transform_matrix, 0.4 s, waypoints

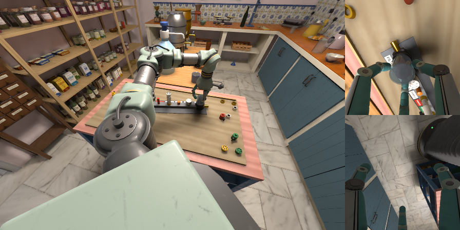R 396 -381 268, 0 0 -100, 0 100 0, 142, tips 0 -82 147, 71 41 147, -71 41 147. L 494 476 101, 0 0 -100, -47 -88 0, 50, tips 0 32 147, 24 -24 146, -31 -10 146. Base. Head 61 48. Camera 64 69 570, 32 59 -74, 87 -48 0
right matrix: -1.000 0.000 -0.002 0.396 0.000 1.000 0.000 -0.381 0.002 0.000 -1.000 0.268; gripper: 0.142; thumb: 0.000 -0.082 0.147; index: 0.071 0.041 0.147; middle: -0.071 0.041 0.147
left matrix: 0.881 -0.474 -0.003 0.494 -0.474 -0.881 0.000 0.476 -0.003 0.001 -1.000 0.101; gripper: 0.050; thumb: 0.000 0.032 0.147; index: 0.024 -0.024 0.146; middle: -0.031 -0.010 0.146
base: 0.000 0.000 0.000
head: 1.065 0.836

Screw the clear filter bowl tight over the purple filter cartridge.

right matrix: -1.000 0.000 -0.001 0.396 0.000 1.000 0.000 -0.381 0.001 0.000 -1.000 0.268
left matrix: 0.929 -0.369 -0.003 0.504 -0.369 -0.929 0.001 0.463 -0.003 0.000 -1.000 0.140; gripper: 0.045; thumb: 0.000 0.034 0.146; index: 0.025 -0.014 0.146; middle: -0.026 -0.015 0.146
